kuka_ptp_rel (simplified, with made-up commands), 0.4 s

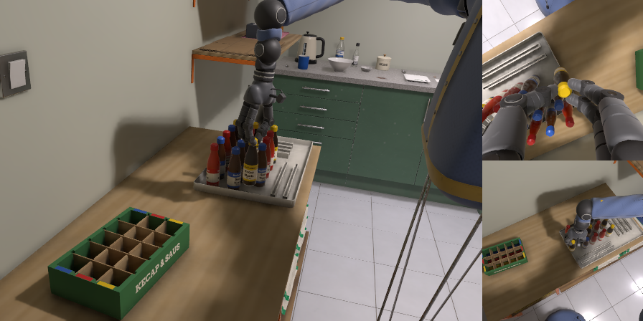R joints 97 58 -113 123 -69 -7 89, 610 -321 214, 4 7 -100, 45 89 8, 13, tips 0 -18 175, 15 18 177, -15 17 177. Torso joints 918. Base. Camera 289 879 663, 26 -88 -39, -95 -31 7

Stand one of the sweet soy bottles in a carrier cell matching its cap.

PTP_REL {A1 -1.50, A2 -10.01, A3 2.88, A4 -1.20, A5 -0.95, A6 0.33, A7 4.53}
GRIP(0.0)
SET_torso({t1 7.0})
